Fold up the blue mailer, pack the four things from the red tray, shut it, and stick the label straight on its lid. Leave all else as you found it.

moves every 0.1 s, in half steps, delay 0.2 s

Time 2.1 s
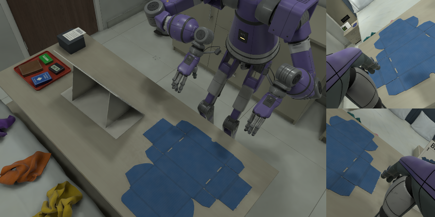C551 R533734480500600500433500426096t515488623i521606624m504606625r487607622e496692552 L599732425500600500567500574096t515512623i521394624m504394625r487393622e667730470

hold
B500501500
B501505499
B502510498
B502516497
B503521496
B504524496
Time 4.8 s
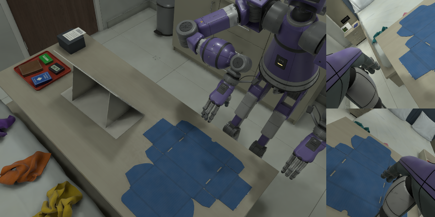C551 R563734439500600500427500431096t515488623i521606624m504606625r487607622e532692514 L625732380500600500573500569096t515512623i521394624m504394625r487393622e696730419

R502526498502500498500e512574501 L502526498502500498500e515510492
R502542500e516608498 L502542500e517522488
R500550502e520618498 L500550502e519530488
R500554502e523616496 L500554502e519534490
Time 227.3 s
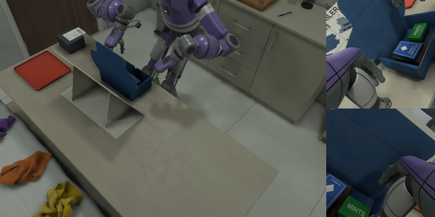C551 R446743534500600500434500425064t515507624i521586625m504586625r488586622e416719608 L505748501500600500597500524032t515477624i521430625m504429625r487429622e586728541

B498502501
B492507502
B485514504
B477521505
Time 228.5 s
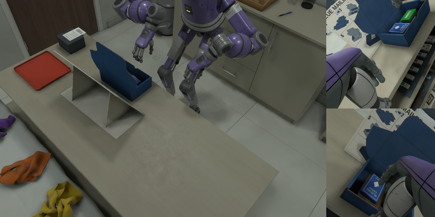C551 R488742534500600500438500422064t515507624i521586625m504586625r488586622e454719606 L548748503500600500596500528032t515477624i521430625m504429625r487429622e627728547

hold
hold
hold
hold
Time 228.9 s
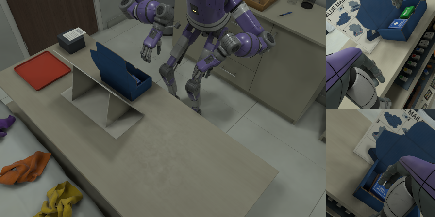C551 R493742534500600500438500422064t515507624i521586625m504586625r488586622e459719606 L553748503500600500596500529032t515477624i521430625m504429625r487429622e632728548

hold
hold
hold
R496496500t500501500i500499500 L494500499t500499500r500501500
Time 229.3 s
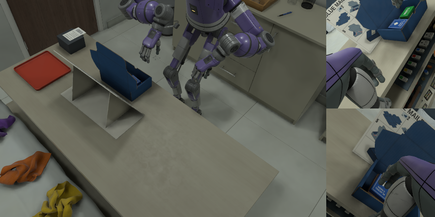C551 R493742534500600500438500422064t515507624i521586625m504586625r488586622e459719606 L553748503500600500596500529032t515477624i521430625m504429625r487429622e632728547

R478478498496500504500t500506500i500494500m500494500r500494500e477470505 L470500503500496500500m500501500
R456458495491502507500t500512500i500488500m500488500r500489500e458440511 L441500505500492500500
R444450496491502507500t500512500i500488500m500488500r500488500e456434515 L427500508500490500500
R446450496491502507500t500511500i500489500m500489500r500489500e468452517 L427500508500490500500
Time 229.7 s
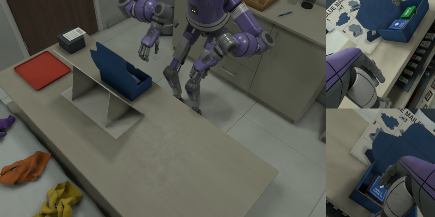C551 R488738533497600497437496422053t515513624i521580625m504580625r488581622e454713607 L546748504500600500595500531031t515476624i521430625m504430625r487430622e629727544

R446448494491502509500t500503500i500495500m500495500r500494500e474466519 L427498506500488502500
R448448494489502509500t500503500i500497500m500497500e478472520 L427498506500488502500
R446448496489502507500t500499500m499500500 L425500508500490502500
R446448496491502507500t500507498i500495499m500498499 L425500508500490500500
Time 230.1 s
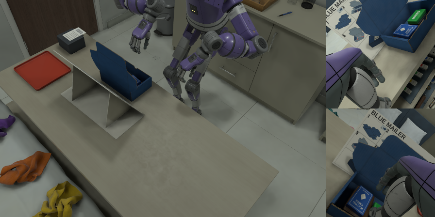C551 R475726532491599489437486424033t515522625i521570625m504570625r488570622e448704611 L529748505500600500592500540031t515476624i521430625m504430625r487430622e617729536

R444448494491502509500t500502500i500499500m500499500 L427500506500490500500
R446450494491502509500t500506499i500497500m500499500 L427500506500490502500
R447452492489502509500t501512498i500494499m500497500 L427500506498490502500
R445452490489502509500t500499500i500502500m500500501 L427500508498490500500
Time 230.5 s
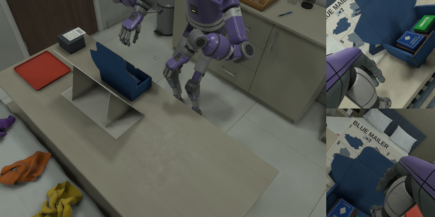C551 R464716530486598484437478426028t515525624i521567625m504569625r488570622e444699615 L515748506500600501589500546031t515476624i521430625m504430625r487430622e601734532

R442460481491502509500t499495501 L427500508500490500500
R441468473491502507500 L428504510500488500500
R444480463491502507500m500501500 L432512515500486502500
R445490456491500507500 L433520523500484502500
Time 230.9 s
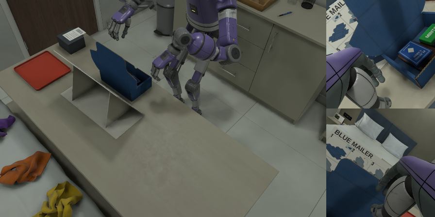C551 R450707525479595476437469429029t515525624i521569625m504569626r488570622e442696617 L498749508501600500584499554031t515476624i521430625m504430625r487430622e584736531

R445496450491500507500 L442530530500482500500
R449500452491500507500 L454536533498482500500
R471502471493500505500 L475524521498488502500
R491502489 L493508509
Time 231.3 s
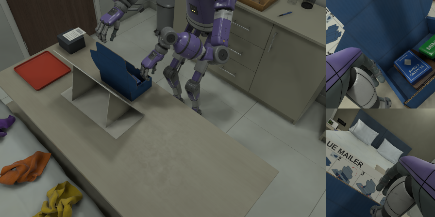C551 R439706515475592472439462431030t515524624i521569625m504570626r488570622e444696614 L486755514500600500577500564031t515476624i521430625m504430625r487430622e573740535

L500502502
hold
R500506500 L500504500
R500532498 L500520500
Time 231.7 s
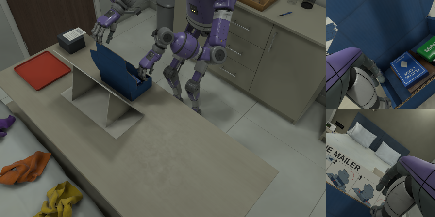C551 R439706515474592470439461431030t515524624i521569625m504570626r488570622e444696614 L486755515500600500576500565031t515476624i521430625m504430625r487430622e572741536

R502558498 L502536498
R502560498502500498500 L502536498
R500544500 L500526498
R500524500500500500500 L500514500
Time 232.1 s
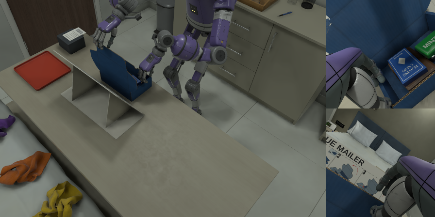C551 R439715514474592471439461431030t515524624i521569625m504570626r488570622e444701615 L486761514500600500576500565031t515476624i521430625m504431625r487430622e574743537

hold
R500502498 Lm500499501
Lt501498500
Rt500503500i500498500m500496500r500496500 Lm500499502
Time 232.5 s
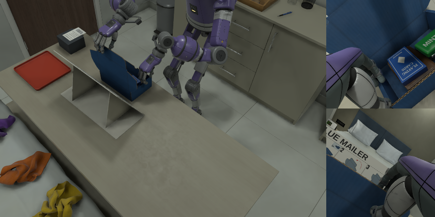C551 R439718514474592471439461431030t515524624i521569625m504570626r488570622e445703616 L486761514499600499576501565031t515477624i521430625m504431624r487430622e574743537

Rt500505500i500496500m500494500r500494500
Ri500496500m500494500r500494500
Rt500504500i500496500m500494499r500494500 Lt501497500
Rt500504500i500496500m500494499r500494500 Lm499498502
Ri500496500m500495500r500494500
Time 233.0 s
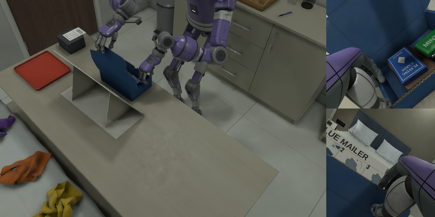C551 R439718514474592471439461431020t515529624i521565625m504563625r488563622e445703616 L486761514499600499576501565031t515477625i521430625m504432625r487430622e574743537

Rt500504500i500496500m500496500r500494500 Lt501496499m500497502
Rt500504500i500496500m500496500r500494500 Lm500497502
Rt500504500i500496500m500495500r500494499
Rt500504500i500495500m500495500r500495499
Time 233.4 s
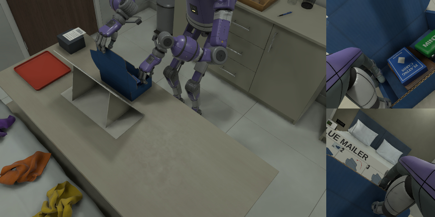C551 R439718515474592471439461431011t515533624i521560625m504557625r488557622e445703616 L486761514499600499576501565031t514477625i521430625m504432625r487430622e574743538

Ri500495500m500495500r500499500 Lt501495499m500497502
Rt500499500i500495500 Lm500496502
Ri500495500m500499500 Lt502495499
Rt501513496i500495498m500497498r500497499
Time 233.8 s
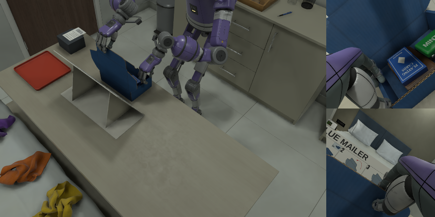C551 R439718514474592471439461431003t515535625i521555625m504552626r487554622e445703615 L486761514499600499576502565031t515477624i521430625m504431625r487430622e574743538

Rt502525491i499490495m501494497r500496498 L500514500t502494499
Rt504533485i499486492m501492495r501495498 Lt502494500m500496503
Rt504530486m501491495r501494497
Rm500490495
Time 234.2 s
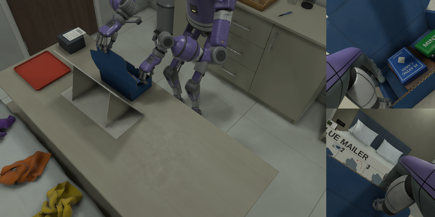C551 R439718515474592471439461431000t515538624i522551625m504552625r487553622e445703616 L486761514499600499576502565031t515477624i521430625m504431625r487430622e574743538

R500500498498500502500 Lm499496503
R500502498487500511500t502530486r501495498e495508511
R502504500478500520500i493487493
R504504504473500525500 Lm499495502
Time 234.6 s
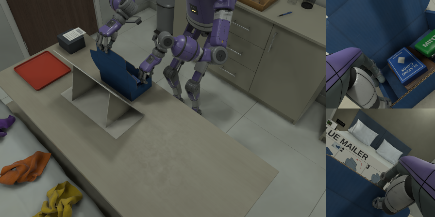C551 R439718515471590468440457432000t516538624i527550624m503551625r487552622e444704617 L486761514499600499576502565031t515477625i521430625m504431625r487430622e574743538

R506504505473500525500 Lt502493498
R506504505476500519500
R506504505480500516500
R504504504482500514500t504530486i495485493m502490494r501493497 Lm500495503
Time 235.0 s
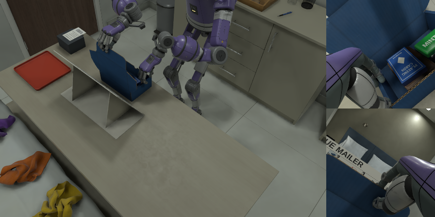C551 R440718515459579454448438441000t515538624i525551624m503551626r488553622e443710622 L486761514499600499576502565030t515476625i521430625m504431625r487430622e574743538

R504504504482500514500e498516514
R505506509480502520500
R507508511475502523500 Lm500496503
R507510511475500521500
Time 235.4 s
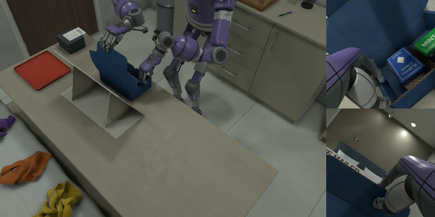C551 R441718516452568444456426449000t515538624i520552624m503551626r487553622e443715625 L486761514499600499576502565030t515475624i521430625m504430625r487430622e574743538

R505508509480500516500
R503508506482502514500i500485493r501492496
R503510506482502514500
R503512506482500516500e507518507
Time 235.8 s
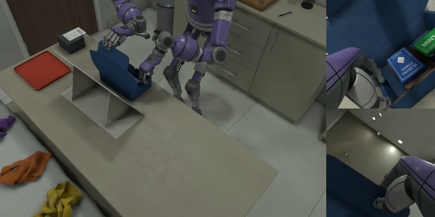C551 R443719519443550435467413462000t515538624i521552625m503551626r487553622e445721627 L486761514499600499576502565030t516475624i521430625m504430625r487430622e574743538

R504514504482500516500e508516505
R504514504482502516500i494485492e510518503 Lt501495499
R506516505480502516500
R505522507475500521500 Lt500495499
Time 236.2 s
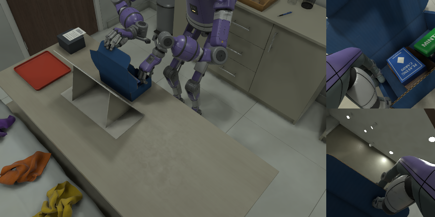C551 R444721520439537430476407472000t516538624i525551624m504551625r487553622e446724629 L486761514498600498576502565030t516475624i521430625m504430625r487430622e574743538

R507526507475500523500i492484492
R506522503482500516500
hold
R496508496500502502500i495484492m501489493r502492496
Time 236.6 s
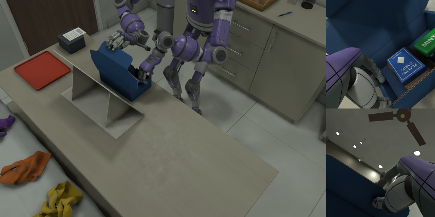C551 R446723522435515425490401489000t516538624i524551624m503551625r487553622e449729629 L486761514498600498576502565030t515475624i521430625m504430625r487430622e574743538

hold
Lt500495500
Rm504487492
R498510498t503526489i495485493m504488494r501494497
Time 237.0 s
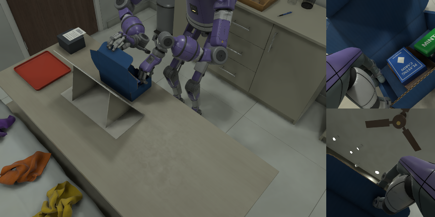C551 R446723522435514425491401489000t516538624i524551624m501551625r488553622e449729629 L486761514498600498576502565030t515475624i521430625m504430625r487430622e574743538

R502518502t502521492i495489495m503490495
R504528502t502517494i496491496m501492496r501495497 Lm500497502
R502538502t501513495i497493497m499494497 Lt500496499
R498542500t501511496i499495498r501495498e508510497
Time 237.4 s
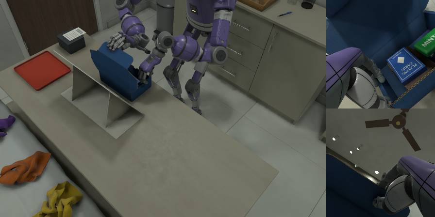C551 R446724523435513425492401490000t516539624i521552625m504552626r488553622e450730629 L486761514499600499576502565030t515475625i521430625m504430626r487430622e574743538

R496540496t501509497i499496498m500494497r500497499e507508495
R495540493t500509497i500497498m500495497r500499499e509508493
R493540491t500508497i500497499m500495498 Lt499497499
R491538491t500507498i500496499
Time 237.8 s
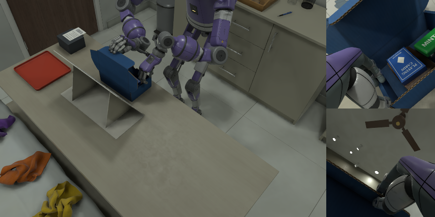C551 R447730523435512425492401490000t516538624i520553625m504553626r488552621e451732629 L486761514499600499576502565030t515475625i521430625m504430625r487430622e574743538

R493532493t500506498r500498499
Rr500499499
Rt500506498 Lm500498502
Rm501488495
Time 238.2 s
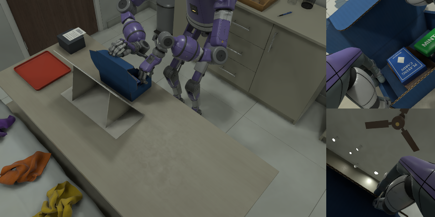C551 R446733522434511425493401491005t515538624i521558626m503559628r487555622e453733628 L486761514498600498576502565030t515475624i521430625m504430625r487430622e574743538

R496516498t500504499i500495499m501491497r500499500
R500510502t500501500i500498500m500497499r500499500
R505500509505500494500t500499500i500500499m500501500r500501500 Lt500497499
R511482513507500493500t500499500i500501500r500501500
